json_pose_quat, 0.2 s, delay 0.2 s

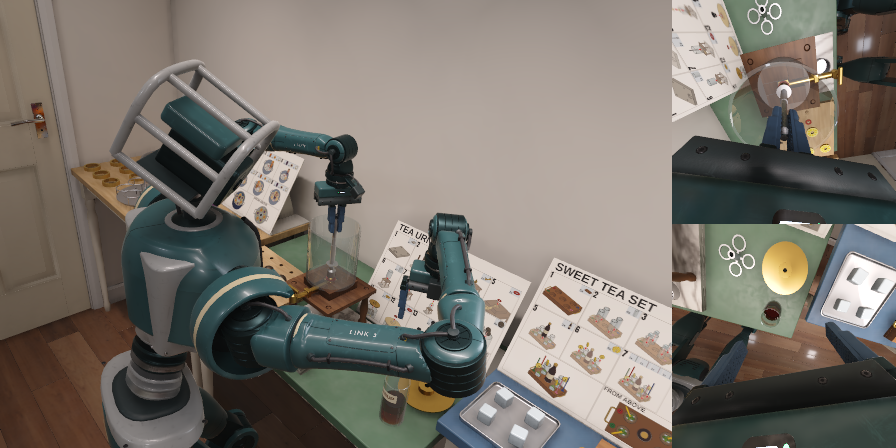R 439 -233 285, 0 1 -100, 67 -74 0, 110. L 423 130 328, 0 0 -100, -97 24 0, 9. Base. Camera -192 -808 907, 49 74 -45, 85 -52 7
{"right": {"position": [0.439, -0.233, 0.285], "rotation": [0.002, -0.933, -0.360, -0.003], "gripper": 0.110}, "left": {"position": [0.423, 0.130, 0.328], "rotation": [0.001, 0.618, -0.786, 0.001], "gripper": 0.009}, "base": [0.000, 0.000, 0.000]}

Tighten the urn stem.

{"left": {"rotation": [0.001, 0.217, -0.976, 0.000], "gripper": 0.000}}
